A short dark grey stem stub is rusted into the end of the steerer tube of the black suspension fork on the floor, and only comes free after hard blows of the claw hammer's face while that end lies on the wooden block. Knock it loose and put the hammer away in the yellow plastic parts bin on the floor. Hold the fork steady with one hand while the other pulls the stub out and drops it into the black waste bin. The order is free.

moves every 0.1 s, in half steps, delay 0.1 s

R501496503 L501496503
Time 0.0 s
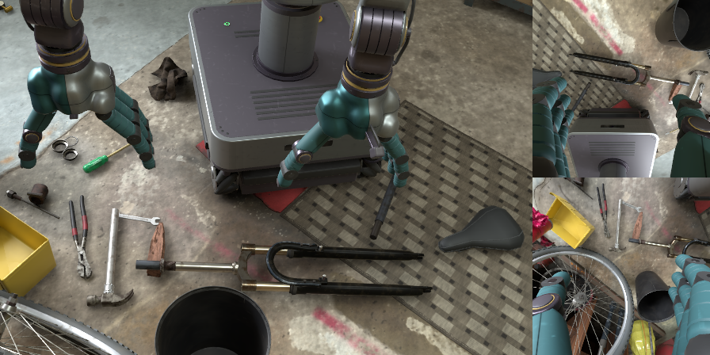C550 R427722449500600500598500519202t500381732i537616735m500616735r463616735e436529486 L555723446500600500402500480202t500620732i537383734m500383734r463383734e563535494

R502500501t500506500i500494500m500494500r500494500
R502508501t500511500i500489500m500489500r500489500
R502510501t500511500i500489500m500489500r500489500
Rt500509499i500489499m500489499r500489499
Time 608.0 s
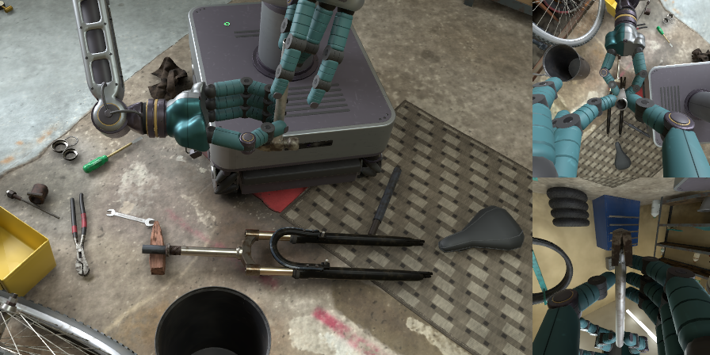C550 R521722479600500506494500600017t500475731i537521734m500520734r463519734e418652560 L524673479466594497490500599017t500524731i537376732m500479734r463376732e543488524

Lt500502500m500499500
Lt500502499m500499499
Lt500503499m500498499
Lt500509500i500483491m500490500r500483492
Li500475486r500478488
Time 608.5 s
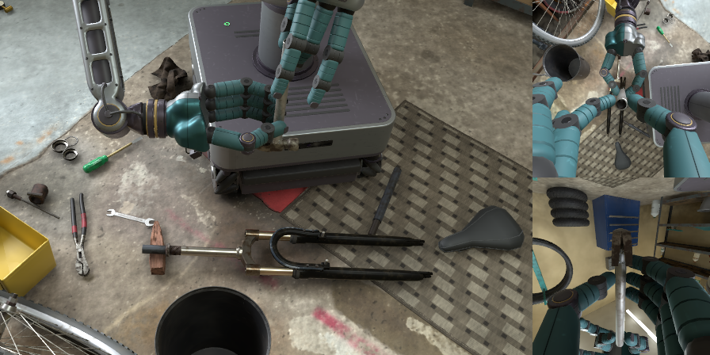C550 R521722479600500506494500600017t500475731i537521734m500520734r463519734e418653560 L525673479466594497490500599023t500528731i537375732m500476734r463376732e543488524

Li500469481r500474484
Li500477484r500479486
Li500485488r500483488
Li500492493r500488491
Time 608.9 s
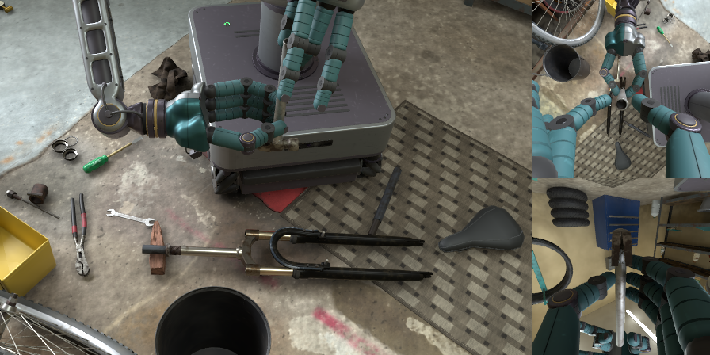C550 R521722479600500506494500600017t500475731i537521734m500520734r463519734e418653560 L525673479466594497490500599040t500535732i537343712m500467734r463345714e543488524

Lr500494494
Li500497498r500497497
hold
L502494501
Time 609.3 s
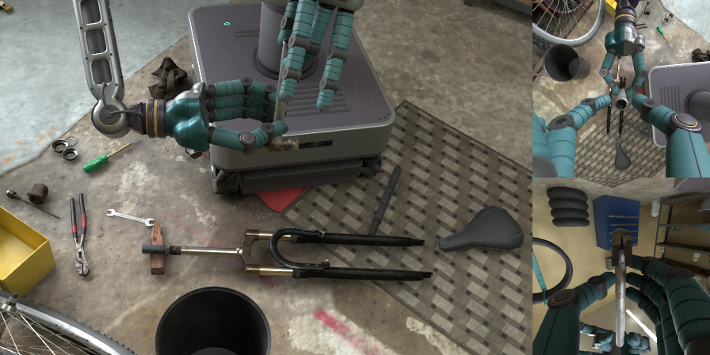C550 R521722479600500506494500600017t500475731i537521734m500520734r463519734e418653560 L525673479466594497490500599040t500535732i537336707m500467734r463337707e543488524

L504480502
L506466502
L505450504
R499498502 L505446504e494472530
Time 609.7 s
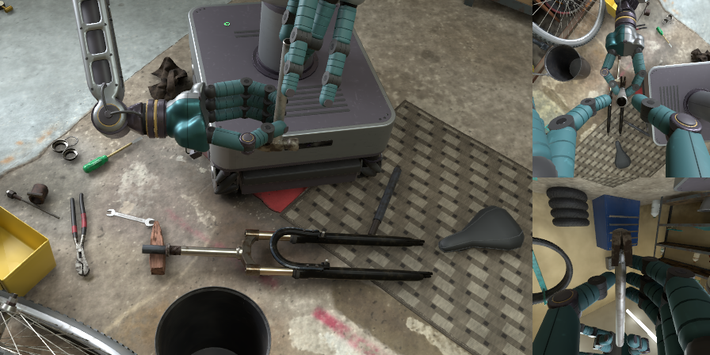C550 R521722479600500506494500600017t500475731i537521734m500520734r463519734e418653560 L525669479466594496490500599040t500535732i537336707m500467734r463336707e544486526

R487512499498500506500 L504456502e490480524
R472530495497500514500 L502478501e490496509
R458544491497500518500 L496514500e491520485
R454552492496500520500 L490546498e490542466
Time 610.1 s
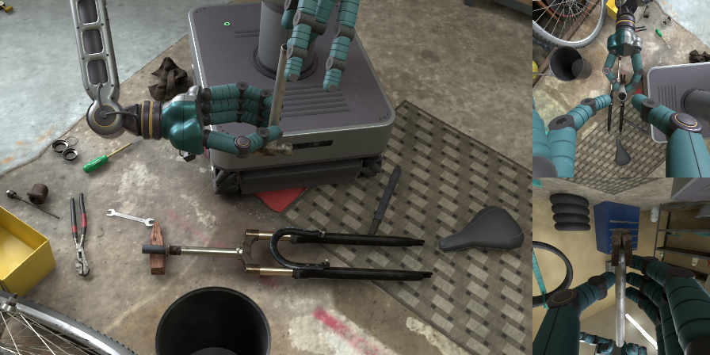C550 R518727478600505506494501600017t500475731i537521734m500520734r463519734e417652559 L525662479466594496490500599040t500535732i537336707m500467734r463336707e543480531

R453554494497500523500 L488566497e493556454
R451552493496500524500 L488566497499500502500e496558453
R450550495496500524500 L489564500e497558455
R450550495498500525500 L487566499e498560456
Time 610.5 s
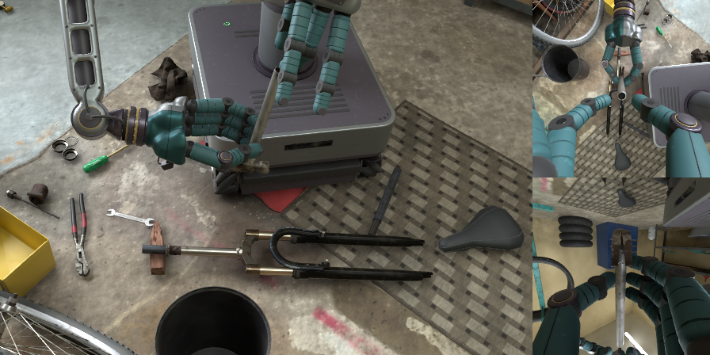C550 R508739476598520506494502600017t500475731i537521734m500520734r463519734e415649556 L523676478466594498490499600040t500535732i537336707m500467734r463336707e542489524

R448552494498500525500 L486570497497500501500e498562456
R451550493498500525500 L486570497e498566458
R448550494498500527500 L486570497e494568461
R448550496499500528500 L488572497497500503500e494570463
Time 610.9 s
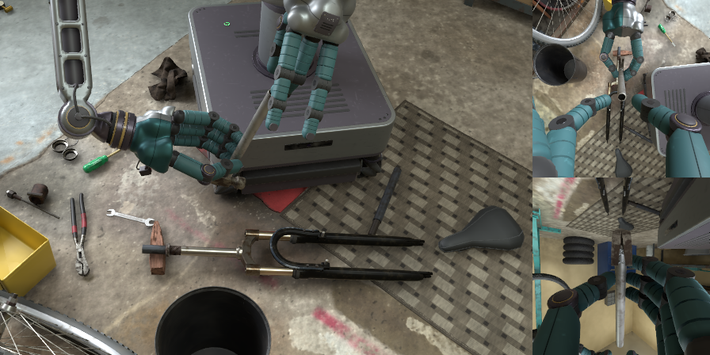C550 R497752475593536506493502600017t500475731i537521734m500520734r463519734e412645553 L520690477466594498491499600040t500535732i537336707m500467734r463336707e541501516

R448548494498502527500 L486574498
R447550491498502527500 L486578497
R448548494497500529500 L484578496
R448548494499500530500 L484580496497500501500
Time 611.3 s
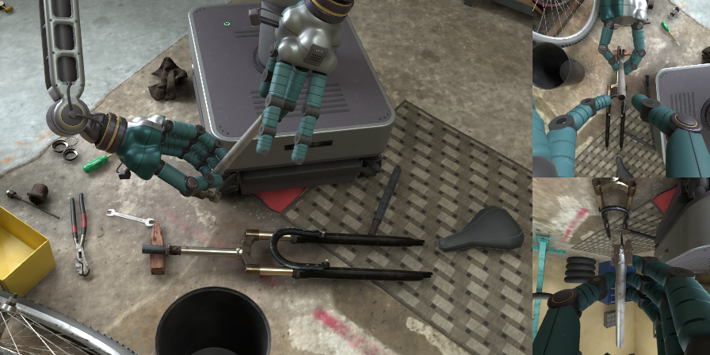C550 R486764473585552505493502600017t500475731i537521734m500520734r463519734e410642551 L517707477465594498492499600040t500535732i537336707m500467734r463336707e539516509

R449546492499500530500 L484580496e485584479
R449546492499500530500 L484582496e483586482
R451544493496500531500 L483582495e487586484
R453544494498500532500 L483584495e491588485
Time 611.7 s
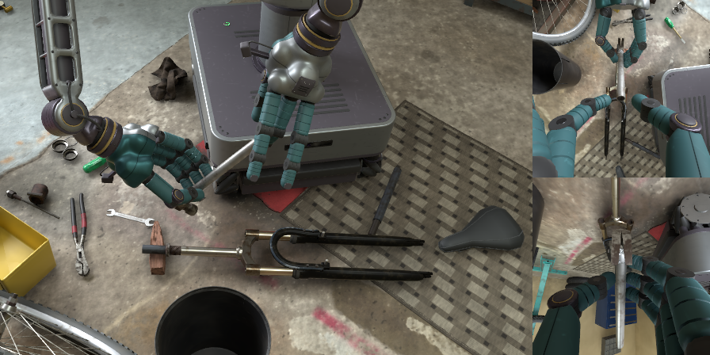C550 R476775472574568505492501600017t500475731i537521734m500520734r463519734e407638548 L513724476465594499492498600040t500535732i537336707m500467734r463336707e537532504

R453540494498500532500 L484584496497500503500e489592489
R457540493499500530500 L484584496e490594492
R457538493496500531500 L483582493
R460538492497500529500 L483584495
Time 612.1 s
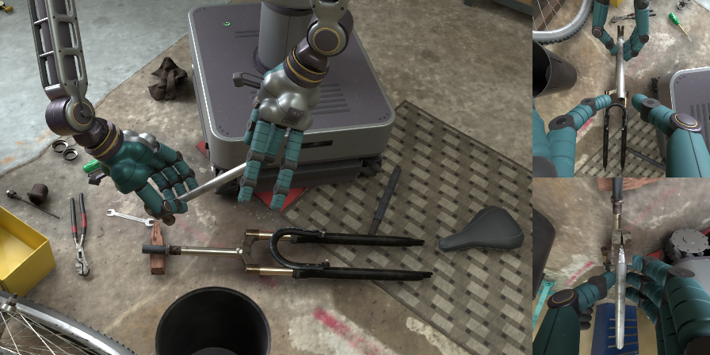C550 R466786470558581504492501600017t500475731i537521735m500520734r463519734e406634544 L510742475464593500493498600040t500535732i537336707m500467734r463336707e536550501

R464538494497500529500 L483586495
R464540494499500528500 L483584495496500500500
R470544494499500523500 L483580493e496590509
R476552495499500519500 L483578493e495590513
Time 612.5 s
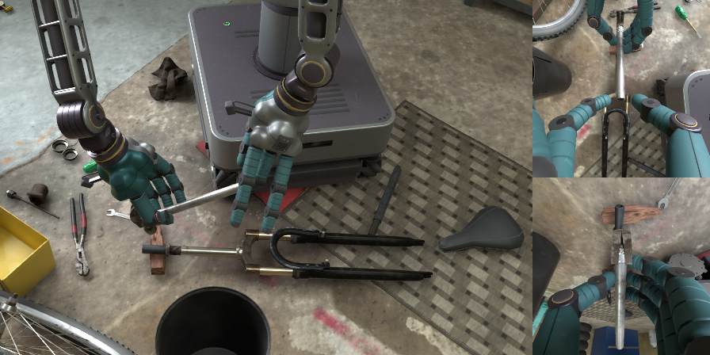C550 R458796469542590503492501600017t500475731i537521735m500520734r463519734e407631539 L506760474463593500494498600040t500535732i537336707m500467734r463336707e536568501

R480554496 L487572495e499584513
R484548496499500508500 L489560495495498502500e504570512
R488534497 L491542496
R494522500 L493528497
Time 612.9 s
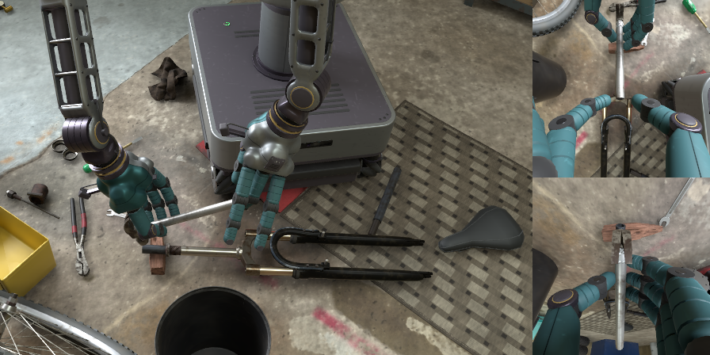C550 R454807468537593503492500600017t500475731i537521735m500520734r463519734e415638535 L504775473463593500494498600040t500535732i537336707m500467734r463336707e536585503

R494508500 L494512498
hold
R498494499
R500492500498500504500
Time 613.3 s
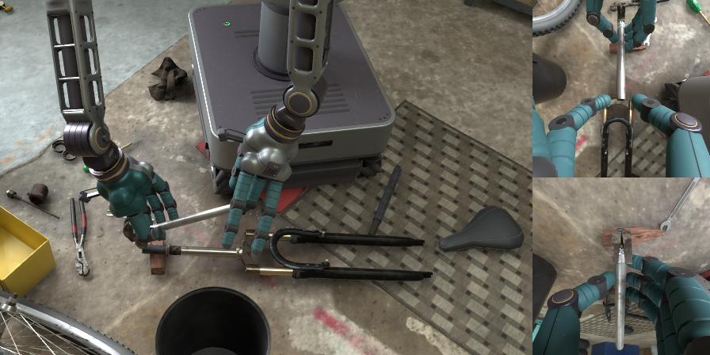C550 R453810468536593502492501600017t500475731i537521735m500520734r463519734e419641534 L503777472463593498493499600040t500535732i537336707m500467734r463336707e536589504

hold
hold
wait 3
R500490500
R498490499
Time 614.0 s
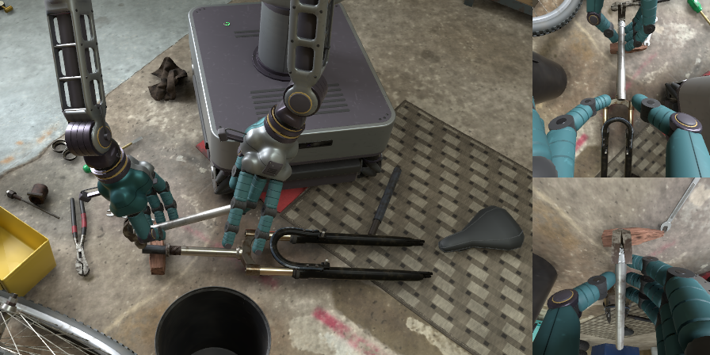C550 R453810468536593502492501600017t500475731i537521735m500520734r463519734e418640534 L503778472463593498493500600040t500535732i537336707m500467734r463336707e536589504

hold
hold
hold
R502496501 L499506502
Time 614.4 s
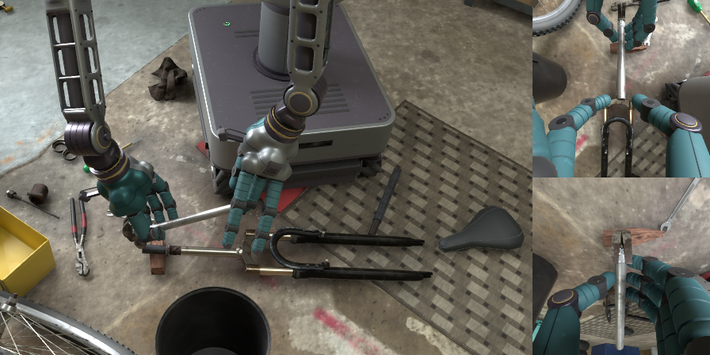C550 R453810468536593502492501600017t500475731i537521735m500520734r463519734e418640534 L503778472463593498493500600040t500535732i537336707m500467734r463336707e536589504

R502500501 L496516500t500498499i500501501m500504499r500502502
R502502501 L496524500t500499500i500500499m500501500r500499500
R500502500 L494524500t500498500i500501501m500503500r500501501
R498500499 L496522498t500496499i500505504m500506498r500506505
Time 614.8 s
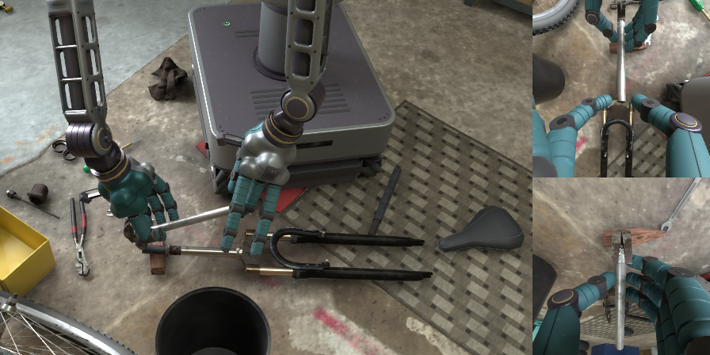C550 R453811468536593502492501600017t500475731i537521735m500520734r463519734e420641534 L502782472463593498493499600037t500534731i537337708m500469734r463336707e536593505

R500500500 L494518498t500500501i500499499m500499501r500501500
L496512498m500498501r500495495
R499496502 L498506499t500502501r500490491
Lr500490491
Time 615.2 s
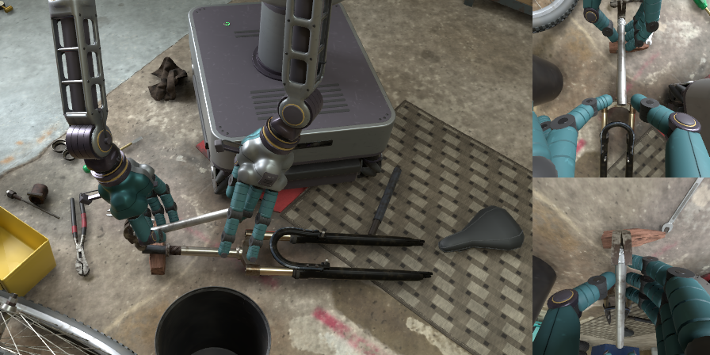C550 R453813467536593502492501600017t500475731i537521735m500520734r463519734e421642534 L501786472463593498493499600036t500534732i537337707m500469735r463342713e536598507

Lr500494494
Lr500495496
L499496502
Lr500496496
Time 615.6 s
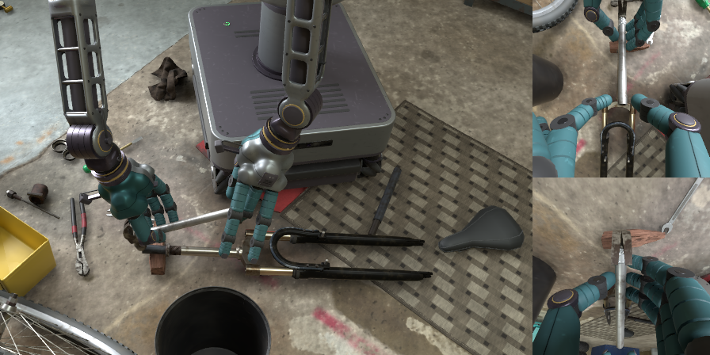C550 R453813468535594502492501600017t500475731i537521735m500520734r463519734e421642534 L501786471463593498493500600037t500534732i537336706m500469735r463337708e537599507

Lr500499499
hold
Le518504494
L501496503e539502484
Le552502478
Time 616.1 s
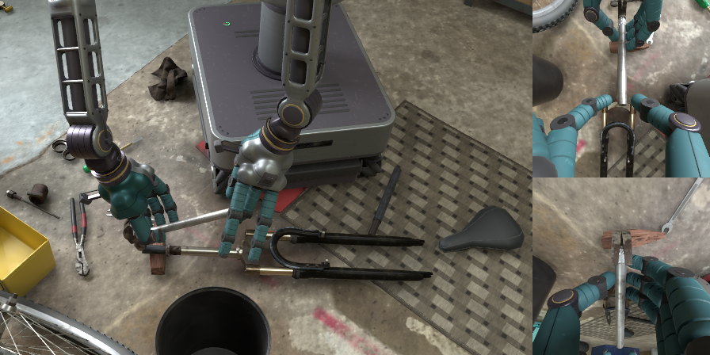C550 R453813468535594502492501600017t500475731i537521735m500520734r463519734e421642534 L501786472463593498493500600037t500534732i537336706m500469735r463335706e538599507

Le554504479
Le553506483
Le548508487
Le542510491
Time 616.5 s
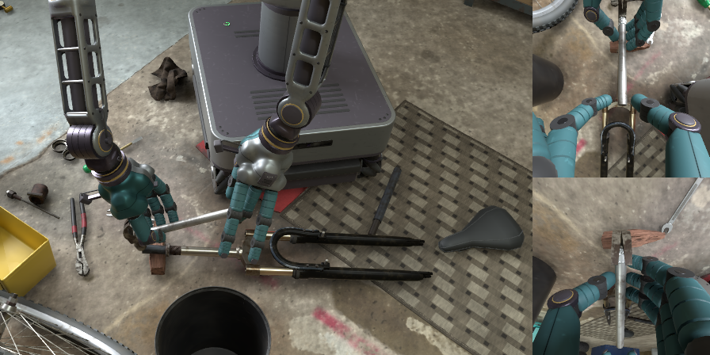C550 R453813468535594502492501600017t500475731i537521735m500520734r463519734e421642534 L501786472463593497493500600037t500534732i537336706m500469735r463335706e549598502

Ri500490497m500491497r500489496 L502496501e537512494
Le530512495
Le528512496
Le522510498
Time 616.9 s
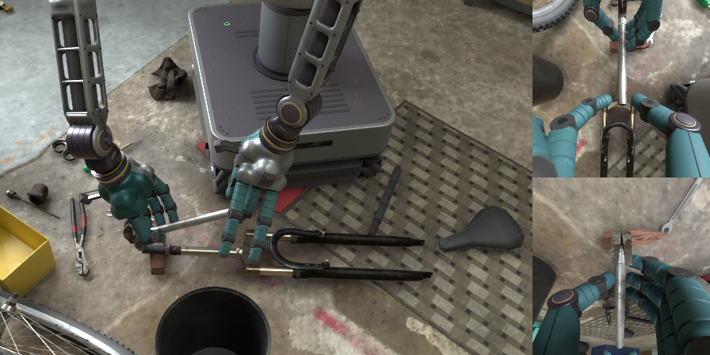C550 R453813468535594502492501600017t500475731i537521735m500520734r463519734e421642534 L501786471463593498493500600037t500534732i537336706m500469735r463335706e558599500

Le520510499
Lt500499500m500501500e517512501
L497508501
L491522501
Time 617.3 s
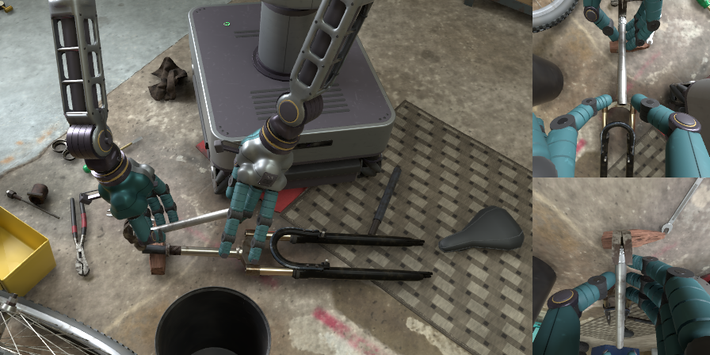C550 R453813468535594502492501600017t500475731i537521735m500520734r463519734e421642534 L501786471463593498493500600037t500534732i537336706m500469735r463335706e563601499

L488534504
L487536501
L486530503e491544522
L491526501e512544518
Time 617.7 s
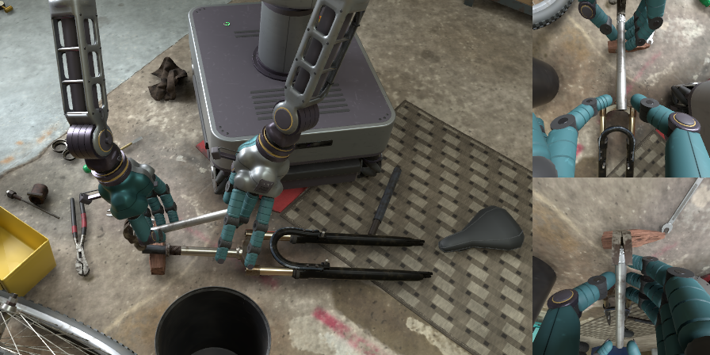C550 R453813468535594502492501600017t500475731i537521735m500520734r463519734e421642534 L498792472463593499493499600036t500534732i537336706m500470735r463335706e559608503

L496514498e520532510
Le513516505
hold
Lt500499500m500501500
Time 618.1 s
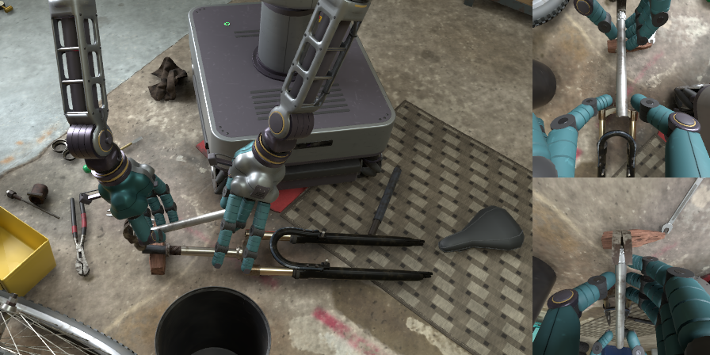C550 R453813468535594502492501600017t500475731i537521735m500520734r463519734e421642534 L497797471463593498493499600036t500533732i537336706m500470735r463335706e560613505

L499496502t500495500m500505500
hold
Lt500495500m500505500
Lt500495500m500505500
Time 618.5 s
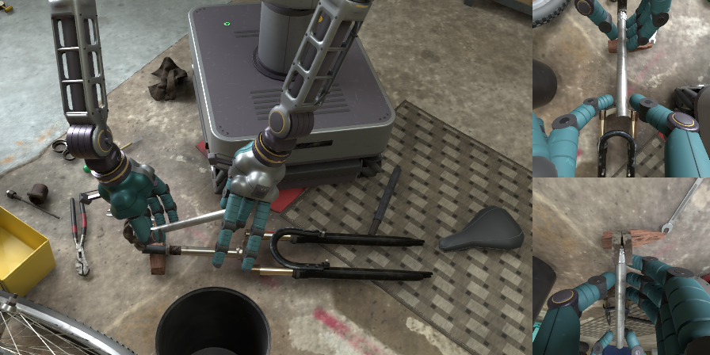C550 R453813468535594502492501600017t500475731i537521735m500520734r463519734e421642534 L497797471463593498493500600029t500530732i537336706m500473735r463335706e561613505

Lt500495500m500505500
Lt500495500m500505500
Lt500499500m500505500
Lt500495498i500502502m500508497r500502502
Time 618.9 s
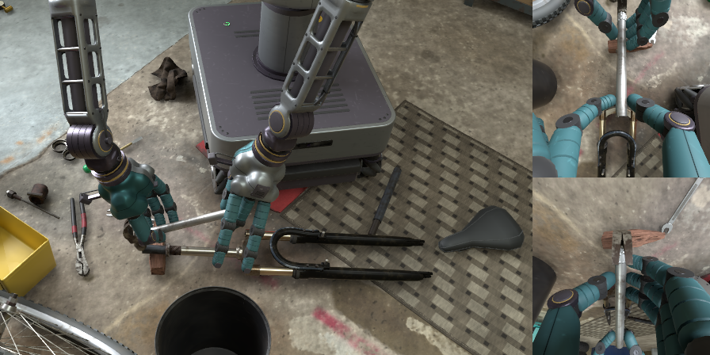C550 R453813467535594502492501600017t500475731i537521735m500520734r463519734e421642534 L497797472463593498493500600019t500525732i537336706m500478735r463335706e561613505

Lt500489495i500509508m500518492r500508507
Lt500481492i500510508m500527487r500510508
Lt500481492i500510508m500527487r500510508
Li500510508m500527488r500510508
Li500510507r500510507
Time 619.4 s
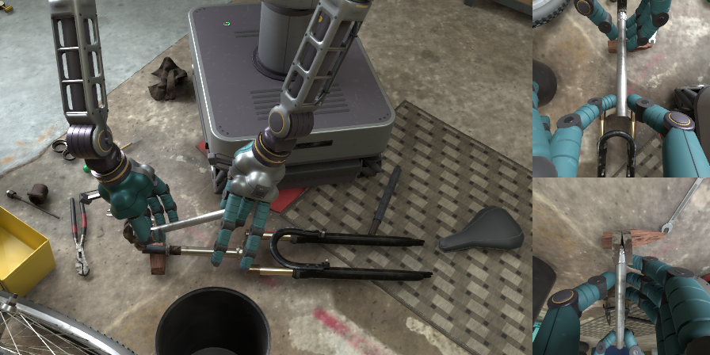C550 R453813468535594502492501600017t500475731i537521735m500520734r463519734e421642534 L497797472463593498493500600015t500524731i537346714m500480734r463345714e561613505

Li500511507r500511507
Li500511507r500511507
Lt500488496i500504503m500518493r500504503
Lt500497499i500496498m500504499r500496498
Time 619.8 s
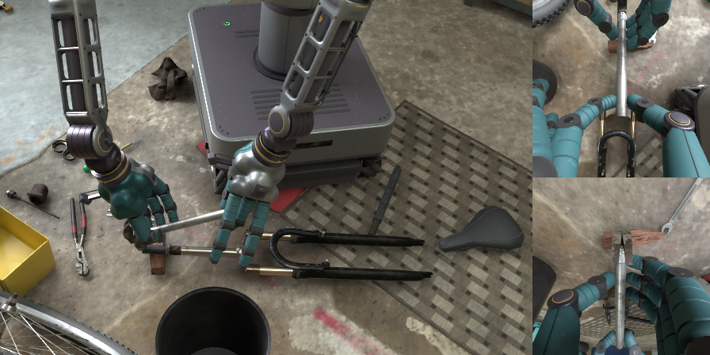C550 R453813468535594502492501600017t500475731i537521735m500520734r463519734e421642534 L497797472463593498493500600015t500524731i537358723m500480734r463357723e561613505

Lt500501500i500493496m500499500r500493496
Lt500501500m500499500
Lt500502500m500499500
Lt500502499m500498499
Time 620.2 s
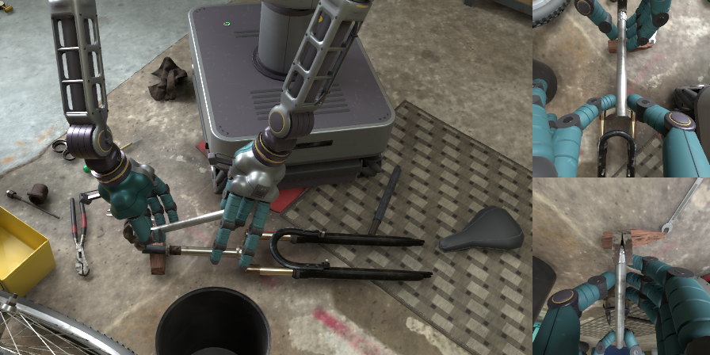C550 R453813468535594502492501600017t500475731i537521735m500520734r463519734e421642534 L497797471463593498493500600021t500527732i537353720m500478735r463352720e561613505

Lt500503499
hold
Lt500501500i500497498m500498500r500497498
L499494502t500500501i500491493m500498501r500491493
L499492502t500499501i500484487m500502501r500485487
Lt500497501m500503501r500488489
Lt500496500m500505500
